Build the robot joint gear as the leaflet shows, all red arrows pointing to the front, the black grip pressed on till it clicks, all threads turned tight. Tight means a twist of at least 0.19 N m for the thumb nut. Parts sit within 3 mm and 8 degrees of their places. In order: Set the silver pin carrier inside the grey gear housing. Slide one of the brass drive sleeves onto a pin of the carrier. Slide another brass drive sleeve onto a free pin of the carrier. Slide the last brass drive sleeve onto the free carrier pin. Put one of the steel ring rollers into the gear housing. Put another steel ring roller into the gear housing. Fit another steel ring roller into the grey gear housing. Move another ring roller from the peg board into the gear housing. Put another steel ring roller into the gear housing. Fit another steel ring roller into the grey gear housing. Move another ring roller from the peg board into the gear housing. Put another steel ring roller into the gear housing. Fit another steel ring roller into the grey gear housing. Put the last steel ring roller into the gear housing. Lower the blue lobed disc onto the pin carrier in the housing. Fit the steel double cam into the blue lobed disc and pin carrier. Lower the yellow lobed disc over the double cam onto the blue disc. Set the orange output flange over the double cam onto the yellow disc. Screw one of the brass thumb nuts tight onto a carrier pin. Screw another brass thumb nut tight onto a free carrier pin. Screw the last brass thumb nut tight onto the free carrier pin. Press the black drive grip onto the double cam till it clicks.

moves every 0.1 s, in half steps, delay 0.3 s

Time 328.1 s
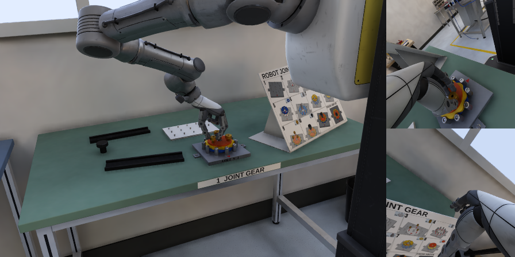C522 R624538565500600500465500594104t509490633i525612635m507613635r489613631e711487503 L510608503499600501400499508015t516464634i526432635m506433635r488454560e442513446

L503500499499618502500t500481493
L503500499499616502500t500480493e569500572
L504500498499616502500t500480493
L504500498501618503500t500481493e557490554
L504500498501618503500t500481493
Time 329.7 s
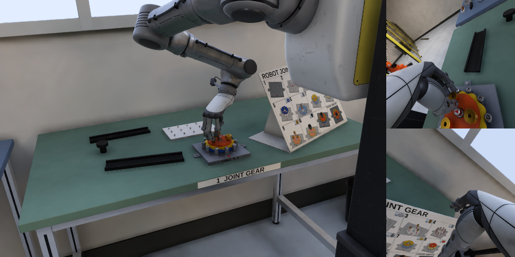C522 R624538565500600500465500594104t509490633i525612635m507613635r489613631e711487503 L511607504500600500561500579017t516465634i526432635m506432635r489453560e470513479

L498494499500408500500t500501500i500499500
L497496498501388498500m500499500
L495498497501384498500e455512458
L495498497501382498500t500501500
L495498497501382498500t500502500r500502505e443506439
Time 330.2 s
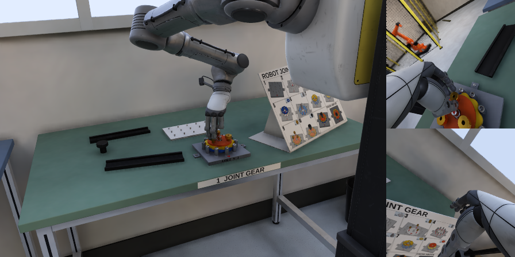C522 R624538565500600500465500594104t509490633i525612635m507613635r489613631e711487503 L511606504500600500520500598020t516466634i525429635m506430635r489453560e468513477

L496498495501382498500t500503500m500499500r501503507
L498498496501382498500r501503507e439498423
L496500495501382498500m501499500r500501506
L496498495501386498500
L498498496502396497500r500500503e456482428
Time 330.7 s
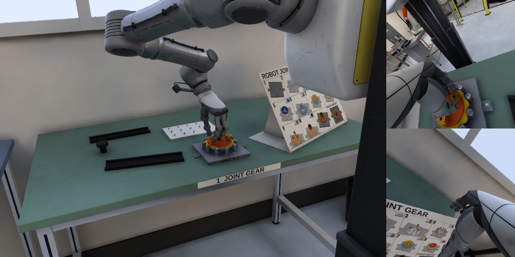C522 R624538565500600500465500594104t509490633i525612635m507613635r489613631e711487503 L510606504499600500424499565023t515469634i526429635m506430635r489456566e453515462

L499498495504408498500
L501498494503414499500e470514427
L504498493501414498500e479574400
L504498493504414498500e494610388
L504500493504404500500e515634386
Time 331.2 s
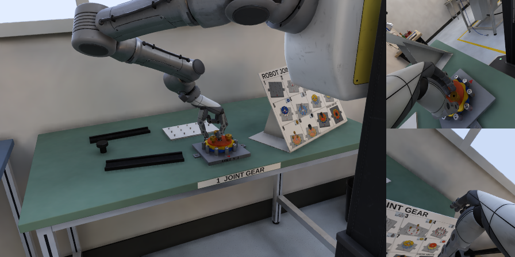C522 R624538565500600500465500594104t509490633i525612635m507613635r489613631e711487503 L510606504499600499403498477024t515469634i526429635m507429635r489457571e440511443

L503500495504392500500e542652395
L501498498504384500500e574666409
L501498498504382500500
L501498498503380502500
L503498499502380504500
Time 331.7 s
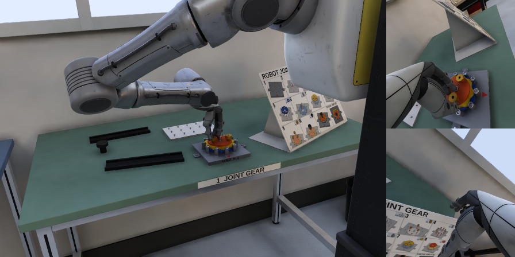C522 R623538564500600500465500594104t509490633i525612635m507613635r489613631e711487503 L510606503500600498455499411024t515469634i526429635m507429635r489457571e441538417

L503498499501382503500e632608535
L504498498501384503500
L502498497500416504500
L502498497500460504500
L499498497
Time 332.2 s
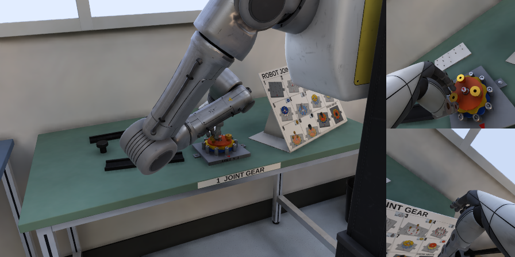C522 R624538565500600500465500594104t509490633i525612635m507613635r489613631e711487503 L511606503502600500556499417024t515469634i526429635m507429635r489457571e469573411

hold
hold
hold
hold
L501500498
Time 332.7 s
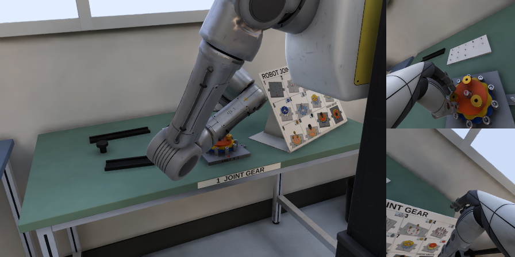C522 R623538565500600500465500594104t509490633i525612635m507613635r489613631e711487503 L511606503500600500577500436024t515469634i526429635m507429635r489457571e483581416

hold
hold
L497504498t500501500
L497508498500502500500t500498500i500504500m500504500
L498506496500506500500t500497500e487492499
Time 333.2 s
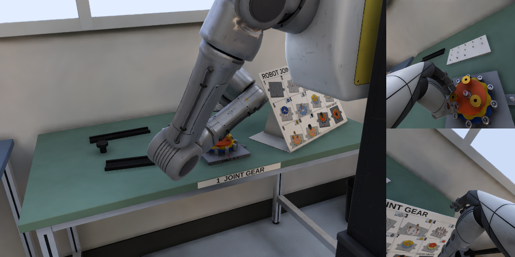C522 R624538565500600500465500594104t509490633i525612635m507613635r489613631e711487503 L511606503500600500577500436024t515469634i526429635m507429635r489457571e483581416

L498502496500518500500i500504500m500505500
L498498496500554500500t500497501i499500500m500499500
L498500496500592500500t500498500i499501500m500501500e391434465
L498498496501612498500t501490497i499505498m499505498r500500498
L496498495499616497500t502482494i499510497m499510496r500500497
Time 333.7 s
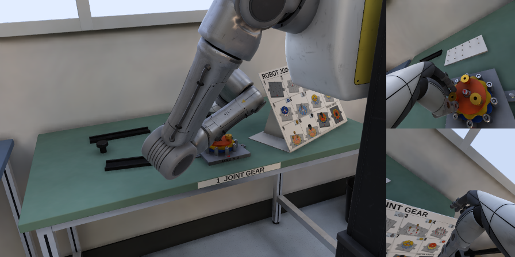C522 R624538565500600500465500594104t509490633i525612635m507613635r489613631e711487503 L511608503500600500569500428019t516468634i526432635m507432635r489457571e480579415

L497498498499618497500t502479492i499511496m499510495r500500497e383374502
L497496498499618497500t502480493i498512497m500511496r500500497
L497496498500616496500t501480493r500500497
L497496498500614496500t501480493r500500497
L496496500500604496500t501480493r500500497
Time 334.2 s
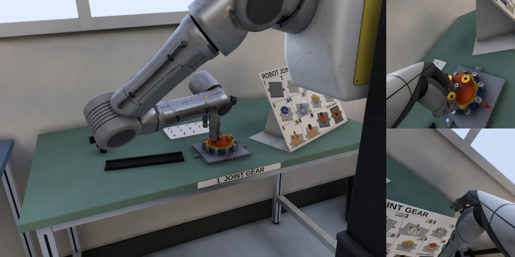C522 R623538565500600500465500594104t509490633i525612635m507613635r489613631e711487503 L511608503498600499466499406015t516465633i526434635m506433634r489457568e446549412

L495496501499592497500t501479493i499510496r500499497
L495496501498586499500t501479493r500499497
L495496501497588501500t501480493e526456591
L497496501498592499500t501481493r500499498
L499496502498602499500t501481493i497512496
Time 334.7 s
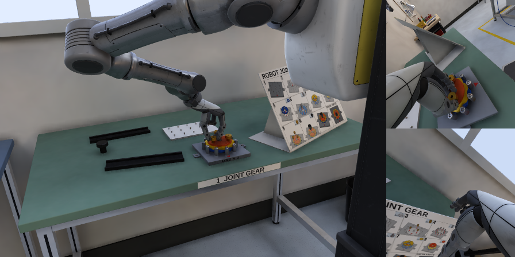C522 R624538565500600500465500594104t509490633i525612635m507613635r489613631e711487503 L510608503499600501407500462015t516465634i526434635m507433635r489456563e438519432

L500496500498612499500t501481493r500499499e556516590
L502496501499616502500t501481493r499499499
L502496501499616502500t501481493e569506593
L502496501499618502500t501481493
L502496501499618502500t501481493e570498578
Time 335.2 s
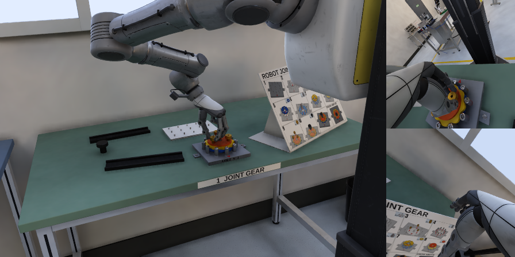C522 R623538565500600500465500594104t509490633i525612635m507613635r489613631e711487503 L510608504501600501413500549015t516464633i526433635m507433635r489454561e447516453

L503496499499618502500t501481493
L503496499501616503500t501481493e559490557
L503496499501616503500t501481493
L504496498501614503500t501481493
L504496498501580503500t501481493
